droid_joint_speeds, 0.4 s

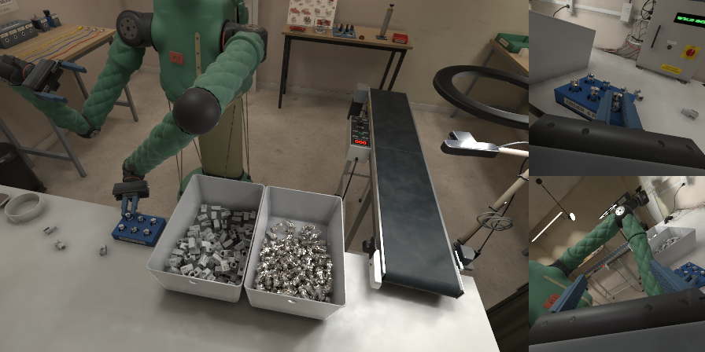R joints 19 32 9 133 -62 79 -6, 527 -213 390, -1 100 -7, 92 -2 -39, 110. L joints 95 3 -137 110 -156 115 146, 720 -9 52, 91 40 -10, 40 -91 0, 17. Torso joints 629. Base. Camera 1195 532 822, -70 -13 -70, -22 97 5

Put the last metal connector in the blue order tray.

[0.00, 0.00, 0.00, 0.00, 0.00, 0.00, 0.00, 0.00, -0.02, 0.00, -0.01, -0.02, -0.01, 0.00, 0.01, 1.00, 0.000, 0.000, 0.000, 0.000]
